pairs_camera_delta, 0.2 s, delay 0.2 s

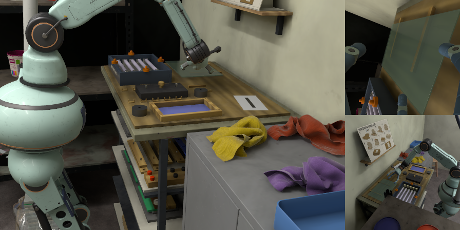R 112 -233 1703, 7 2 100, -14 99 -1, 121, tips 0 -69 146, 59 34 147, -59 34 147. Base. Camera 495, 3 -93 -37

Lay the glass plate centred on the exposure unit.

position x=+0 y=+4 z=+0 rotation rx=+0.3 ry=-0.6 rz=-0.3 grip=-1 thumb thumb_x=+0 thumb_y=+0 thumb_z=+1 index index_x=-1 index_y=+0 index_z=+0 middle middle_x=+0 middle_y=+0 middle_z=+1 | base forward=+0 left=+0 turn_left=+0.0
